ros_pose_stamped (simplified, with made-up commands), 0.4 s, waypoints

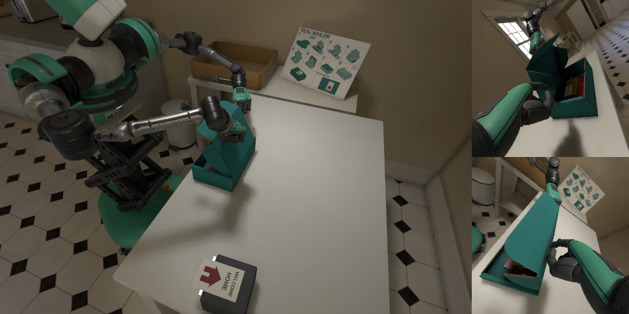R 591 -43 923, -3 -5 -100, 10 99 -5, 0, tips 33 77 95, 28 110 121, 6 40 64, -10 37 59, -22 38 55. L 523 210 853, 20 -37 -90, -43 80 -43, 0, tips 33 -78 95, 29 -109 121, 5 -40 64, -10 -38 59, -22 -38 54. Base. Camera 867 -607 1476, -29 66 -69, 92 40 1
right_pose: {position: {x: 0.5908, y: -0.0430, z: 0.9232}, orientation: {x: -0.052, y: -0.998, z: 0.024, w: 0.014}}
right_gripper: {position: 0.0000}
right_thumb: {thumb_x: 0.0326, thumb_y: 0.0775, thumb_z: 0.0947}
right_index: {index_x: 0.0281, index_y: 0.1100, index_z: 0.1210}
right_middle: {middle_x: 0.0055, middle_y: 0.0403, middle_z: 0.0637}
right_ring: {ring_x: -0.0097, ring_y: 0.0373, ring_z: 0.0587}
right_little: {little_x: -0.0217, little_y: 0.0376, little_z: 0.0547}
left_pose: {position: {x: 0.5228, y: 0.2097, z: 0.8533}, orientation: {x: -0.239, y: 0.946, z: -0.212, w: 0.054}}
left_gripper: {position: 0.0000}
left_thumb: {thumb_x: 0.0330, thumb_y: -0.0782, thumb_z: 0.0948}
left_index: {index_x: 0.0290, index_y: -0.1093, index_z: 0.1213}
left_middle: {middle_x: 0.0053, middle_y: -0.0404, middle_z: 0.0642}
left_ring: {ring_x: -0.0101, ring_y: -0.0376, ring_z: 0.0587}
left_little: {little_x: -0.0218, little_y: -0.0377, little_z: 0.0542}
base: {forward: 0.0000, left: 0.0000, turn_left: 0.000}

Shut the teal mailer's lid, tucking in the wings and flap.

right_pose: {position: {x: 0.5685, y: -0.0427, z: 0.9141}, orientation: {x: -0.058, y: -0.998, z: 0.030, w: 0.002}}
right_thumb: {thumb_x: 0.0326, thumb_y: 0.0774, thumb_z: 0.0947}
right_index: {index_x: 0.0283, index_y: 0.1099, index_z: 0.1210}
right_middle: {middle_x: 0.0049, middle_y: 0.0402, middle_z: 0.0640}
right_ring: {ring_x: -0.0097, ring_y: 0.0375, ring_z: 0.0586}
right_little: {little_x: -0.0215, little_y: 0.0376, little_z: 0.0547}
left_pose: {position: {x: 0.5122, y: 0.2120, z: 0.8342}, orientation: {x: -0.239, y: 0.946, z: -0.212, w: 0.055}}
left_thumb: {thumb_x: 0.0336, thumb_y: -0.0778, thumb_z: 0.0951}
left_index: {index_x: 0.0297, index_y: -0.1106, index_z: 0.1207}
left_middle: {middle_x: 0.0054, middle_y: -0.0404, middle_z: 0.0641}
left_ring: {ring_x: -0.0102, ring_y: -0.0374, ring_z: 0.0582}
left_little: {little_x: -0.0219, little_y: -0.0380, little_z: 0.0542}
base: {forward: 0.0001, left: 0.0000, turn_left: 0.000}
